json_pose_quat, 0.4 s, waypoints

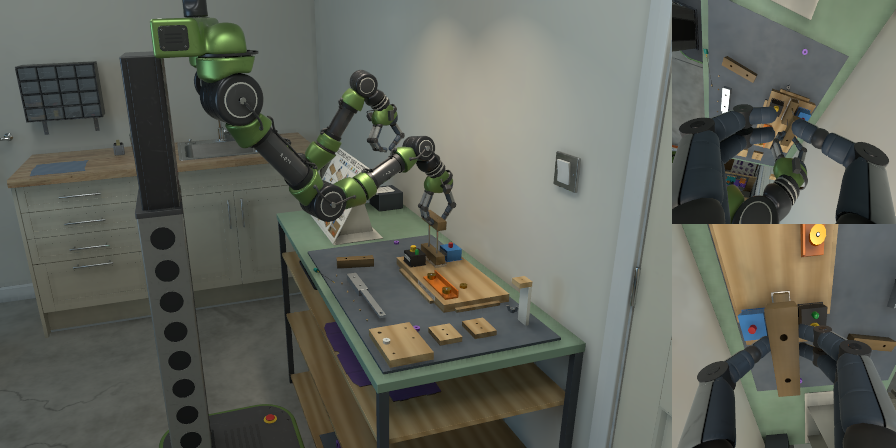R 692 -64 181, -3 0 -100, -100 0 3, 24, tips 0 -20 145, 12 21 147, -12 21 146. L 604 134 358, 3 -12 -99, 97 26 0, 15, tips 0 16 130, 12 -15 131, -12 -16 130. Base. Camera -47 -1613 778, 24 91 -34, 96 -27 -3
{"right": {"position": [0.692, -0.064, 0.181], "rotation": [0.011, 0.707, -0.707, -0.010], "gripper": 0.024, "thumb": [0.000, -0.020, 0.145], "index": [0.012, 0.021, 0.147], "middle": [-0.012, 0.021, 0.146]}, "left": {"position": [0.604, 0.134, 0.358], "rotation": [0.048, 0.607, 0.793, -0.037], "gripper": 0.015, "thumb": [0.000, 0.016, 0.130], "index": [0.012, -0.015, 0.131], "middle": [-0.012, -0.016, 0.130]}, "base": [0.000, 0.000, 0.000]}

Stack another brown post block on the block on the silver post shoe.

{"right": {"position": [0.692, -0.064, 0.167], "gripper": 0.009, "thumb": [0.000, 0.001, 0.136], "index": [0.012, 0.000, 0.139], "middle": [-0.012, 0.002, 0.139]}, "left": {"rotation": [0.047, 0.607, 0.793, -0.037], "index": [0.012, -0.016, 0.130]}}
